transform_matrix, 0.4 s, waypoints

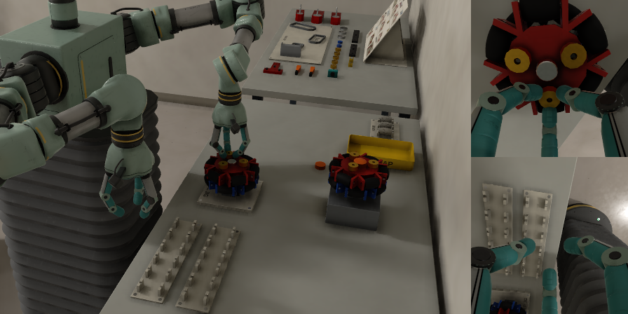R 342 -298 1020, 0 0 -100, -95 30 0, 39, tips 0 -27 147, 24 13 147, -24 14 146. L 401 125 936, 0 0 -100, -53 -85 0, 19, tips 0 17 145, 16 -8 146, -14 -8 145. Base. Camera 804 -1087 1651, -26 83 -50, 95 32 2
right matrix: -0.302 -0.953 0.001 0.342 -0.953 0.302 0.003 -0.298 -0.003 0.000 -1.000 1.020; gripper: 0.039; thumb: 0.000 -0.027 0.147; index: 0.024 0.013 0.147; middle: -0.024 0.014 0.146
left matrix: 0.850 -0.527 0.001 0.401 -0.527 -0.850 0.003 0.125 -0.001 -0.003 -1.000 0.936; gripper: 0.019; thumb: 0.000 0.017 0.145; index: 0.016 -0.008 0.146; middle: -0.014 -0.008 0.145
base: 0.000 0.000 0.000

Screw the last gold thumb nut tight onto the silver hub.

right matrix: -0.302 -0.953 0.001 0.343 -0.953 0.302 0.001 -0.298 -0.002 0.000 -1.000 1.020; gripper: 0.038
left matrix: -0.183 -0.983 0.003 0.401 -0.983 0.183 0.002 0.126 -0.002 -0.002 -1.000 0.936; gripper: 0.004; thumb: 0.000 0.007 0.141; index: 0.003 0.000 0.138; middle: 0.000 -0.002 0.138
base: 0.000 0.000 -0.001
